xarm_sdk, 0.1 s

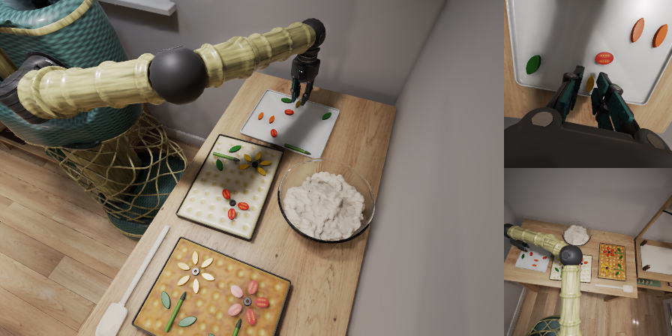R 805 125 61, -2 -9 -100, -95 31 0, 25. Camera 836 -698 802, -15 54 -83, 98 22 -4
arm.set_servo_cartesian([804.5, 124.5, 61.0, -179.7, -5.2, -108.2])
arm.set_gripper_position(189)

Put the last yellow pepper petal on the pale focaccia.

arm.set_servo_cartesian([804.4, 124.3, 61.0, -179.7, -5.2, -108.3])
